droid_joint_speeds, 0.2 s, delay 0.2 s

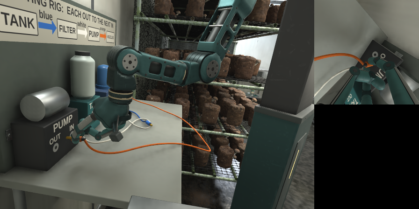R joints -81 20 80 -2 -97 37, 223 481 79, 49 47 -73, 54 50 68, 22, tips 0 30 106, 11 7 154, -14 8 155. Torso joints 811. Base. Camera -246 669 333, 69 -67 -28, -68 -73 9

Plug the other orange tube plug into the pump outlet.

[-0.01, 0.18, -0.42, 0.02, 0.22, 0.18, 0.95, 0.000, 0.000, 0.000, 0.000, 0.000, 0.000, 0.000, 0.000, 0.000, 0.000, 0.000, 0.000, 0.00]
